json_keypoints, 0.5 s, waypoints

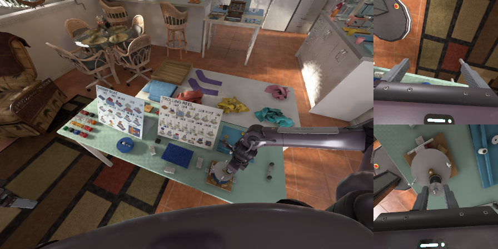R 333 -279 162, 1 0 -100, 63 -78 1, 31. L 277 533 356, 0 0 -100, 34 94 0, 110. Base. Camera 128 -10 851, 60 -9 -79, -15 -99 0
{"right": {"points": [332.3, -279.0, 281.8, 317.2, -259.6, 161.7, 349.1, -298.9, 162.0]}, "left": {"points": [276.8, 533.6, 476.1, 298.8, 594.7, 356.1, 254.7, 472.3, 356.2]}, "base": [0.0, 0.0, 0.000]}

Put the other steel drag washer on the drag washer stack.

{"right": {"points": [332.5, -278.7, 249.1, 318.2, -260.3, 128.9, 348.5, -297.6, 129.2]}, "left": {"points": [276.6, 533.6, 476.2, 298.7, 594.6, 356.1, 254.6, 472.3, 356.3]}}
